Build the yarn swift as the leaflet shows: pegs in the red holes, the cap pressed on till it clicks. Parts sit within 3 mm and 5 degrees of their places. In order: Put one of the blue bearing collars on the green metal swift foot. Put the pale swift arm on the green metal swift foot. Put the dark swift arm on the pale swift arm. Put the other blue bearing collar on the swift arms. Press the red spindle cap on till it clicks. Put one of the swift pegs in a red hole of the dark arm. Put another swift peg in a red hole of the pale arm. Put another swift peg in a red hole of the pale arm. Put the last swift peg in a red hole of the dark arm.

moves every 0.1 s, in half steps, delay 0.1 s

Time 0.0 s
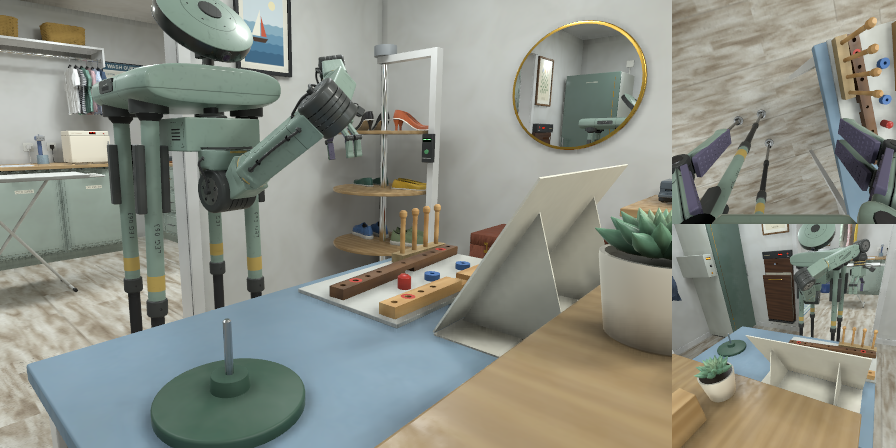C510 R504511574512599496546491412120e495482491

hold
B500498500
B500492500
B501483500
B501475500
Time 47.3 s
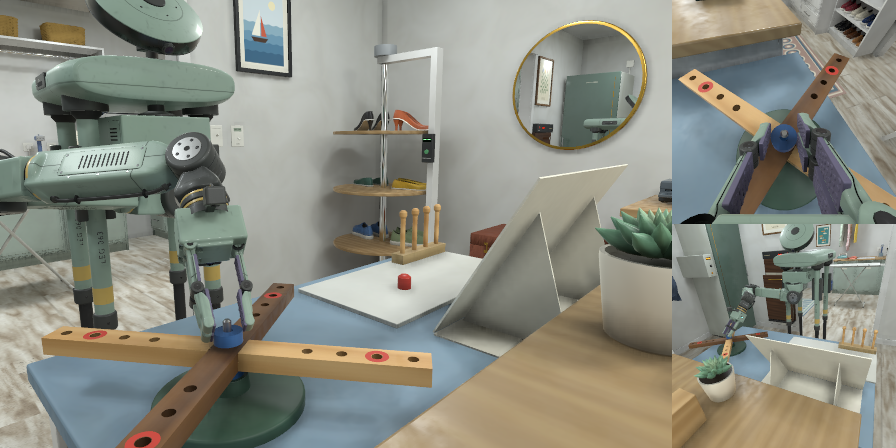C510 R467549378530569434409500459033e360516435

hold
R500500500500500500517
hold
hold
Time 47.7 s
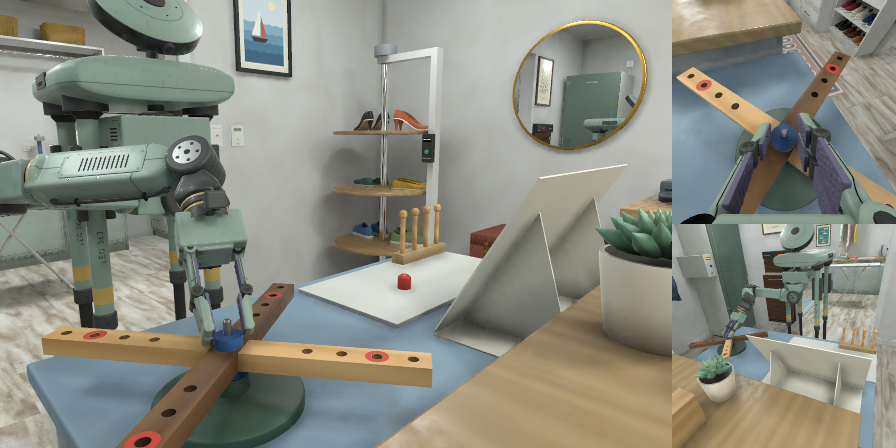C510 R467550378530569434409500459035e360517435

hold
hold
hold
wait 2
R494476514
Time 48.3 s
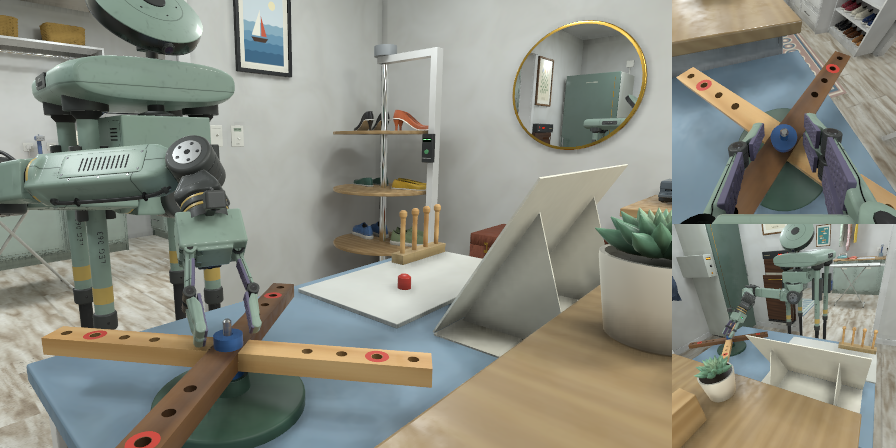C510 R467550378530569434409500459050e360517435

R491456534500498500500
R507456560500492500500
R529474579500484500500
R544488589500480500500
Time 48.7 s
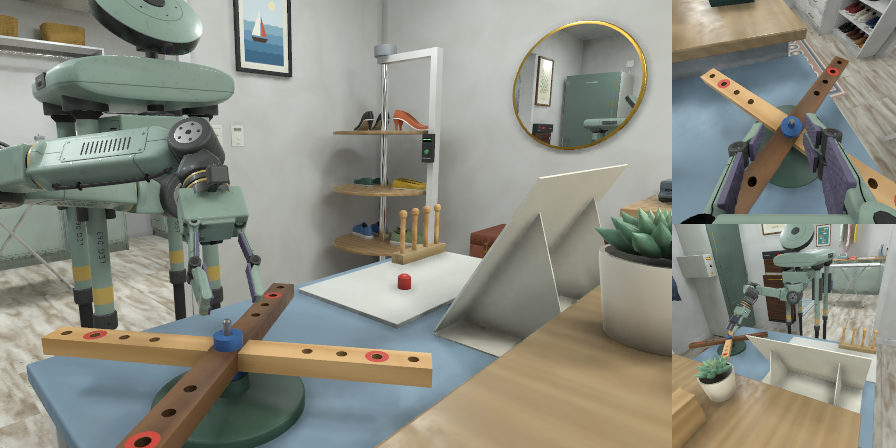C510 R467542387533569436411500455050e358513436

R552498593500476500500
R556502596500476500500
R556504594500476500500e531490485
R556504594499474498500e535490486
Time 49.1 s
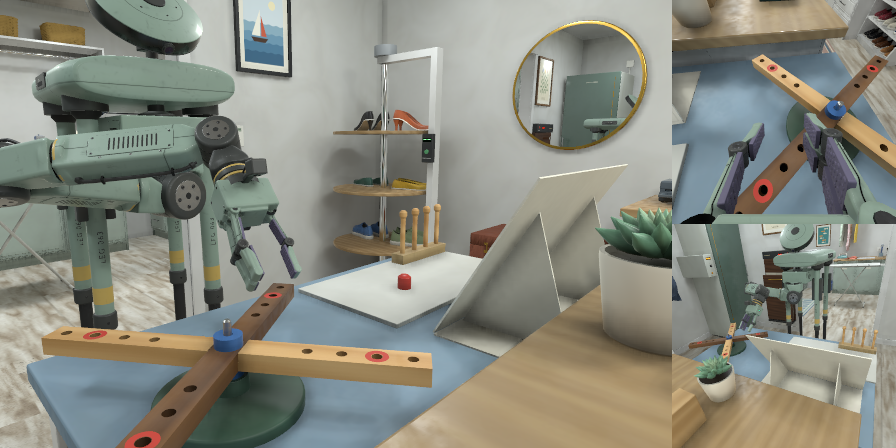C510 R478542407543569442420500441050e362511434

R555506592499476498500
R556506594500476500500
R558508594500476500500
R557508592500476500500
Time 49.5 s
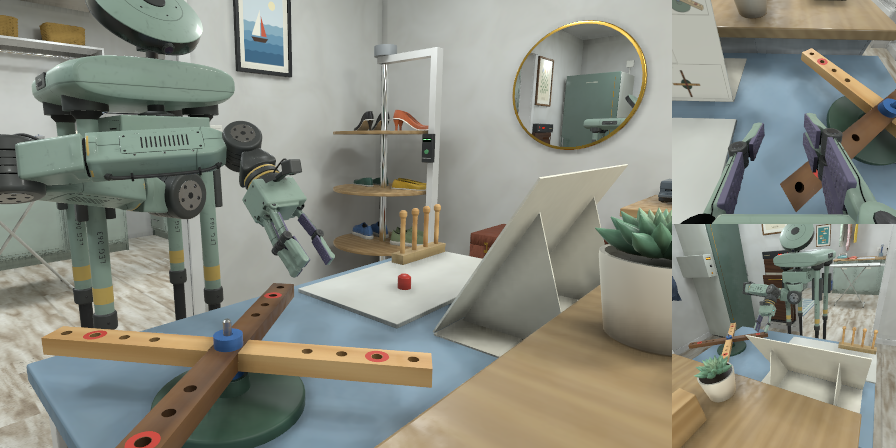C510 R491543427553568449431499427050e371509430

R558510594500476500500
R557510590499476498500
R557510592501476498500
R556510588502476499500
